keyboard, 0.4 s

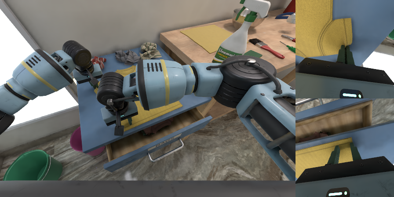R -94 433 208, 0 100 1, -91 0 -41, 33. L -274 431 424, -8 98 18, -91 0 -42, 3. Base. Head 0 52. Camera 568, 0 79 62, 100 0 0

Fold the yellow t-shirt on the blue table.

R> d1 r5 x1 L> r3 x3
